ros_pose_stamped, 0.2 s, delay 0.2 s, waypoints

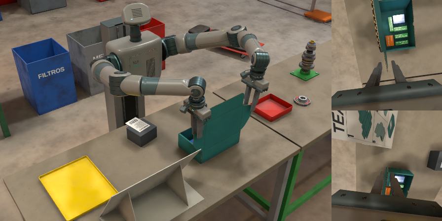R 735 -126 216, -3 9 -100, -100 -1 3, 23. L 730 220 216, -3 -8 -100, -100 -1 3, 35. Base. Camera 1700 -1024 1266, -66 49 -57, 60 80 -1
right_pose: {position: {x: 0.7350, y: -0.1261, z: 0.2164}, orientation: {x: -0.708, y: 0.704, z: 0.043, w: 0.021}}
right_gripper: {position: 0.0231}
left_pose: {position: {x: 0.7305, y: 0.2198, z: 0.2164}, orientation: {x: 0.711, y: -0.702, z: 0.018, w: 0.040}}
left_gripper: {position: 0.0354}
base: {forward: 0.0000, left: 0.0000, turn_left: 0.000}

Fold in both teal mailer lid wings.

right_pose: {position: {x: 0.7346, y: -0.1255, z: 0.2155}, orientation: {x: -0.708, y: 0.704, z: 0.044, w: 0.021}}
right_gripper: {position: 0.0003}
left_pose: {position: {x: 0.7306, y: 0.2195, z: 0.2161}, orientation: {x: 0.711, y: -0.701, z: 0.019, w: 0.040}}
left_gripper: {position: 0.0004}
base: {forward: -0.0001, left: -0.0002, turn_left: 0.000}
